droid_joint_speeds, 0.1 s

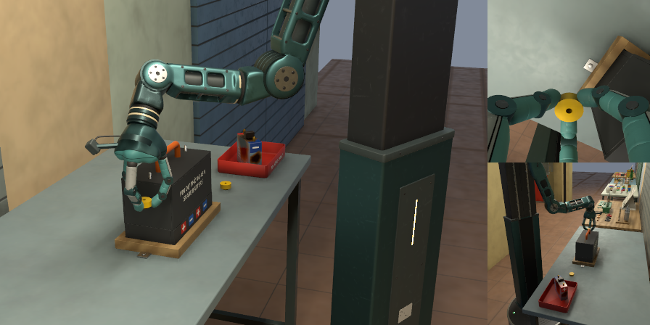R joints -67 13 87 33 -75 124, 186 406 928, 0 1 -100, 53 -85 -1, 22, tips 0 -18 151, 16 9 151, -18 10 152. Torso joints 841. Base. Camera -842 1039 1450, 71 -62 -35, -66 -75 0

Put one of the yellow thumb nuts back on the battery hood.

[0.39, 0.08, 0.60, 0.29, -1.08, -0.32, 0.95, 0.000, 0.000, 0.000, 0.000, 0.000, 0.000, 0.000, 0.000, 0.000, 0.000, 0.000, 0.000, 0.00]
